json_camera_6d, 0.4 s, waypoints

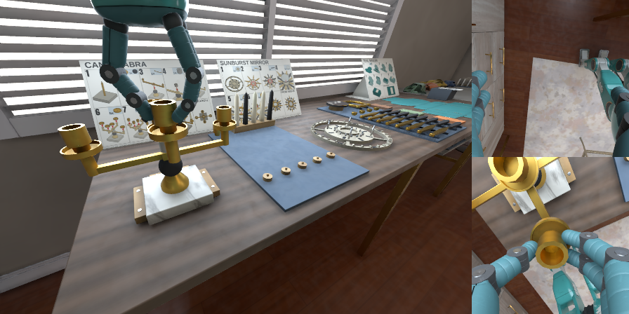R -94 -63 225, -1 87 50, 100 -3 6, 24, tips 0 -21 147, 12 20 148, -12 20 147. L -452 24 -283, 0 87 50, 83 -28 48, 126, tips 0 75 145, 12 -74 147, -12 -74 147. Base. Head -34 30. Camera 276, 0 -87 -50
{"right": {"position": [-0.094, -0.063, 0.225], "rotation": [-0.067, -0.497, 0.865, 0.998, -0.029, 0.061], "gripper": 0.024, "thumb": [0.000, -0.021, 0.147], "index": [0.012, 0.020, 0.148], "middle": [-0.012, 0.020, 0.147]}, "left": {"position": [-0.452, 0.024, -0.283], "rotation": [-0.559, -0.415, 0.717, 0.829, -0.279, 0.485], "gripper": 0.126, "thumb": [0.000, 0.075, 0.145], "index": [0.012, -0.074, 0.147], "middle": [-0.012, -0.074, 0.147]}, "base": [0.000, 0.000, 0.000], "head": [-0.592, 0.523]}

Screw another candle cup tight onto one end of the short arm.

{"right": {"position": [-0.094, -0.064, 0.226], "rotation": [0.443, -0.446, 0.778, 0.896, 0.227, -0.381], "gripper": 0.006, "thumb": [0.000, 0.011, 0.128], "index": [0.012, -0.005, 0.136], "middle": [-0.012, -0.003, 0.136]}, "left": {"position": [-0.452, 0.024, -0.283], "rotation": [-0.559, -0.415, 0.718, 0.829, -0.279, 0.485], "gripper": 0.126, "thumb": [0.000, 0.075, 0.145], "index": [0.012, -0.074, 0.147], "middle": [-0.012, -0.074, 0.147]}, "base": [0.000, 0.000, 0.000], "head": [-0.592, 0.523]}
